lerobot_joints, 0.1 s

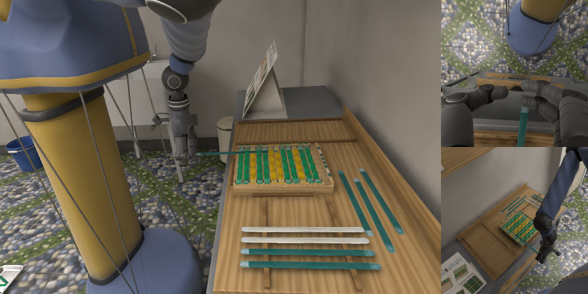R joints 83 20 -122 135 -69 -28 96, 372 -62 33, -2 0 -100, -27 96 1, 20, tips 0 -22 159, 15 20 160, -15 20 160. Torso joints 834. Base. Camera 797 -789 499, -34 82 -46, 94 34 -9
{"j1.pos": 82.7, "j2.pos": 20.2, "j3.pos": -122.2, "j4.pos": 135.4, "j5.pos": -68.5, "j6.pos": -28.1, "j7.pos": 96.0, "grip.pos": 13, "thumb_x.pos": 0.0, "thumb_y.pos": -22.3, "thumb_z.pos": 158.9, "index_x.pos": 15.2, "index_y.pos": 20.4, "index_z.pos": 160.1, "middle_x.pos": -15.2, "middle_y.pos": 20.5, "middle_z.pos": 160.0, "t1.pos": 834.3, "forward.pos": 0.0, "left.pos": 0.0, "turn_left.pos": 0.0}

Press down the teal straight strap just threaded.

{"j1.pos": 83.4, "j2.pos": 20.5, "j3.pos": -121.6, "j4.pos": 134.4, "j5.pos": -68.1, "j6.pos": -26.8, "j7.pos": 94.6, "grip.pos": 14, "thumb_x.pos": 0.0, "thumb_y.pos": -22.8, "thumb_z.pos": 158.8, "index_x.pos": 15.2, "index_y.pos": 20.5, "index_z.pos": 160.0, "middle_x.pos": -15.2, "middle_y.pos": 19.9, "middle_z.pos": 159.9, "t1.pos": 834.2, "forward.pos": 0.0, "left.pos": 0.0, "turn_left.pos": 0.0}
